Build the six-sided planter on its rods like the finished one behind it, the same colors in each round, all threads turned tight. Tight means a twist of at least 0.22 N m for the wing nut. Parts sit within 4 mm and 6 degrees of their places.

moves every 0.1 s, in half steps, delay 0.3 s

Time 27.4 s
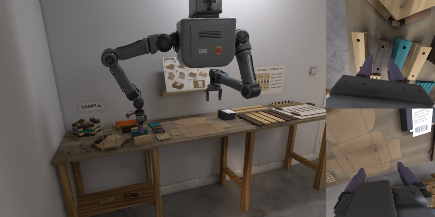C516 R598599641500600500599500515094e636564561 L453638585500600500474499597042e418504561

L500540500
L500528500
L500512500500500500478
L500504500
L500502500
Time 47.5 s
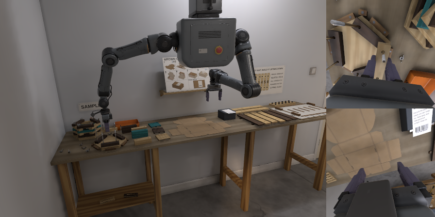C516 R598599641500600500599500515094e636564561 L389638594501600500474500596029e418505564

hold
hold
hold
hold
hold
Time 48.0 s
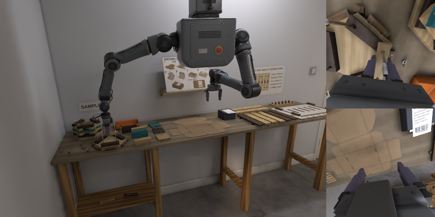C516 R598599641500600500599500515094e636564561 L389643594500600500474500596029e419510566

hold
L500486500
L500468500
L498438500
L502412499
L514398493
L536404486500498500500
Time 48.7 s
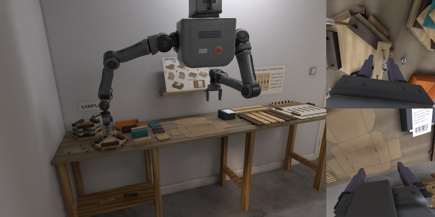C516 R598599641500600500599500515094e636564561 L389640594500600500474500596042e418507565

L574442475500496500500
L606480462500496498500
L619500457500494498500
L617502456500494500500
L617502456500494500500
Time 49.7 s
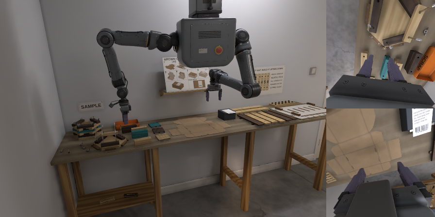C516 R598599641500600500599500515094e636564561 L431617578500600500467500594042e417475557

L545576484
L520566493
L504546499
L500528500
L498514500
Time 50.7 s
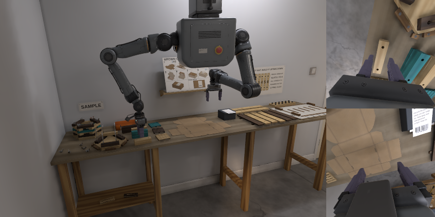C516 R598599641500600500599500515094e636564561 L454638569500600500463500593042e418501558

L500530500500506498500
L500540500
L500540500e508536510
L500528500
L500514502500500502478
hold
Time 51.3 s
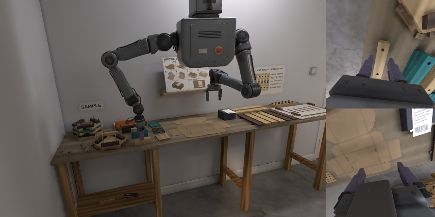C516 R598599641500600500599500515094e636564561 L454645569501600500465500594042e419506558

L500502500500500500500
hold
hold
hold
hold
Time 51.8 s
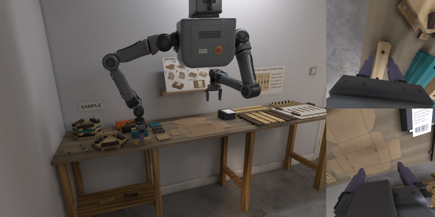C516 R598599641500600500599500515094e636564561 L454648569500600500466500594037e420510559

hold
L500484500
L500462500
L498432500
L496404501500502500500
L475390500500512500500
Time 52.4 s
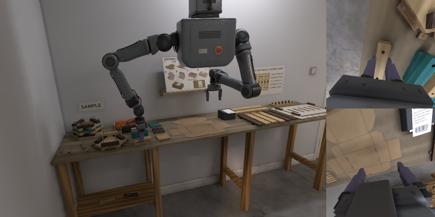C516 R598599641500600500599500515094e636564561 L454645569500600500466500594029e419508559

L449392498500522500500
L415420494500538498500
L389452492500552498500
L372478492500558500500
L368494493500558500500
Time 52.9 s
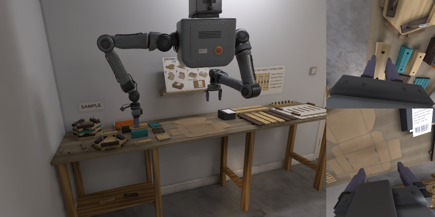C516 R598599641500600500599500515094e636564561 L446619569500600500477500597029e416482557

L368500493500558500500
L370500493500558502500
L372500492500558502500
L381500492500554500500
L401504493500546500500
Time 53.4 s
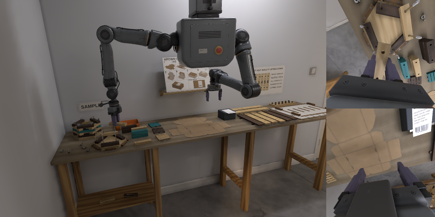C516 R598599641500600500599500515094e636564561 L410615567500600500532500595029e418470557

L423508496500536502500
L455516498500520502500
L482518500500508500500
L496512499
hold
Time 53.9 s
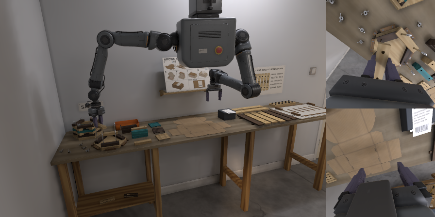C516 R598599641500600500599500515094e636564561 L383616566500600500569500573029e416477558

L500500500
hold
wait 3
L500510502
L500520502
L500528500
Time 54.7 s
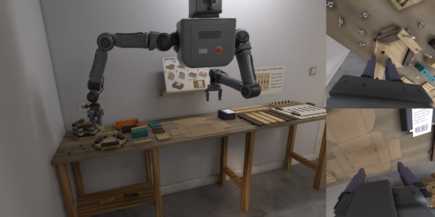C516 R598599641500600500599500515094e636564561 L382618566500600500570500571029e416480558

L498538500
L500560500
L502578500
L502578500
L500562500
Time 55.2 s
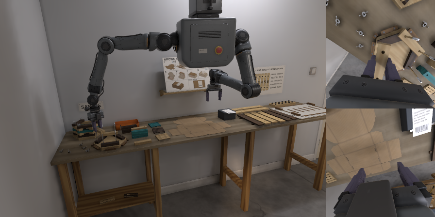C516 R598599641500600500599500515094e636564561 L382623566500600500570500571029e416486558

L498538500
L500520500501500502513
L500508500
L500502500500500500500
L498500500
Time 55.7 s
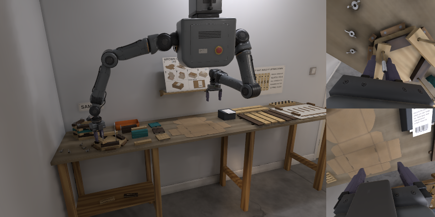C516 R598599641500600500599500515094e636564561 L382642566501600500570500571029e418505559

hold
hold
hold
hold
L500486500
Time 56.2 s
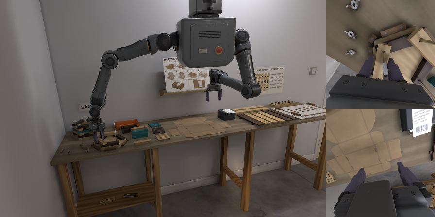C516 R598599641500600500599500515094e636564561 L382643566500600500570500571042e419506559

L500470500
L498442501
L502418500
L510402500500496500500
L529402501500488498500
L565434503500470498500e504418493
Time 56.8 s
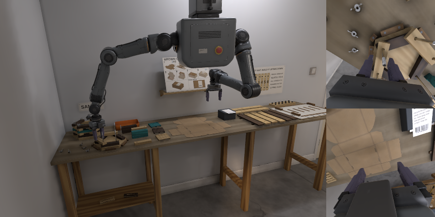C516 R598599641500600500599500515094e636564561 L382636566500600500570500571042e417498558

L602474504499454498500
L622498507500448498500
L622500507500446500500
L619500508500446500500
L619502508500446500500
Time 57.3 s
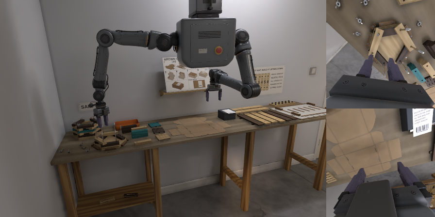C516 R598599641500600500599500515094e636564561 L396617566500600500553500585042e417474557

L620502506500446498500
L619506508500446498500
L612524506500448500500
L603544506500454500500
L577568504500466498500
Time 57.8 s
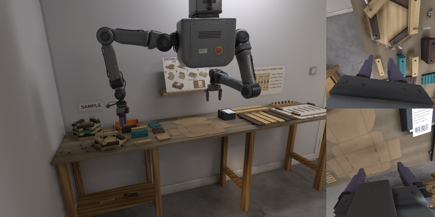C516 R598599641500600500599500515094e636564561 L429617568500600500504500600042e417473556

L547584503500480498500
L522580501500490500500
L508566500
L500544498
L498526500
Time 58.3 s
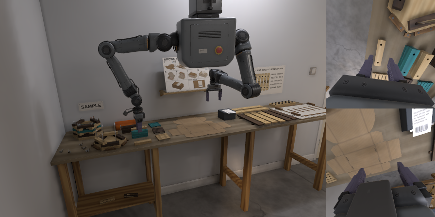C516 R598599641500600500599500515094e636564561 L453631569500600500467500594042e417494558

L498512500
hold
hold
hold
hold
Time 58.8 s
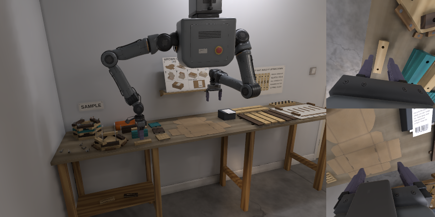C516 R598599641500600500599500515094e636564561 L454642569500600500466500594042e418505558

L500516502500502500500
L500532502500504500500
L502540500
L500540500
L500528500
L500512500500500500478
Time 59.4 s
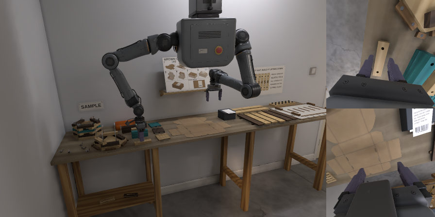C516 R598599641500600500599500515094e636564561 L454647569500600500468500595042e419508559

L500504500
hold
hold
hold
hold
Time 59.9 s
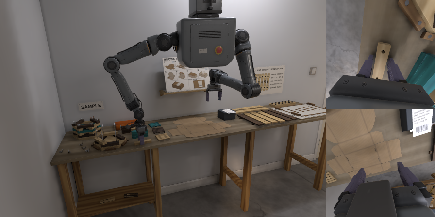C516 R598599641500600500599500515094e636564561 L454652570500600500468500595042e421513559

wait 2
L500488500
L500472500
L498446500
L498420500
L494400499500498500500
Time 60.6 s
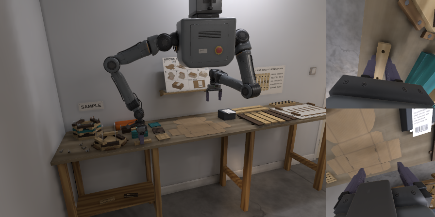C516 R598599641500600500599500515094e636564561 L454651570500600500468500595029e421513559

L488392499500492500500
L461398501500474500500
L434414501500454500500
L409444501500436498500
L393472501500424498500e509446490
